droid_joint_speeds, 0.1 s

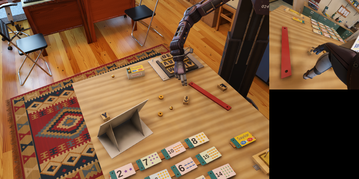R joints -1 55 -2 74 85 -48 -26, 437 -422 86, -2 22 -98, 100 9 0, 74, tips 13 -4 105, 20 82 105, 5 83 105, -9 34 56, -18 33 50. Torso joints 848. Base. Camera 1475 -449 1005, -69 -19 -70, -19 98 -7

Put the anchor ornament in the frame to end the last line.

[-0.08, 0.03, 0.03, 0.10, -0.01, 0.03, 0.07, 0.07, 0.000, 0.000, 0.000, 0.000, 0.000, 0.000, 0.000, 0.000, 0.000, 0.000, 0.000, 0.000, 0.000, 0.000, 0.000, 0.000, 0.224, 0.132, -0.25]
